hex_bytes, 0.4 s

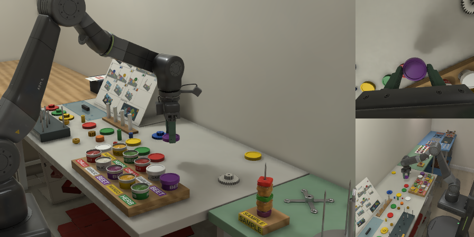R -34 536 1468, 0 100 0, 15 0 -99, 56. Base. Camera 629, -1 31 95, 100 2 0

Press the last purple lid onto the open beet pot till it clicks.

46BAA680780480284196E800800800
